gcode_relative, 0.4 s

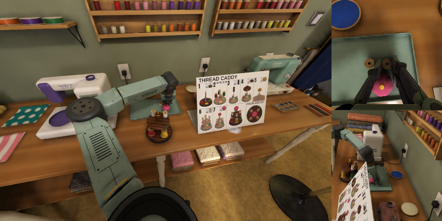R 827 -178 36, 43 -7 -90, -14 -99 0, 22. Base. Camera 236 -20 536, 71 -18 -68, -25 -97 0

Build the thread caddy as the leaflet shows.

G91 G1 X-1.0 Y0.3 Z27.9 A0.0 B0.0 C0.0 S0.0
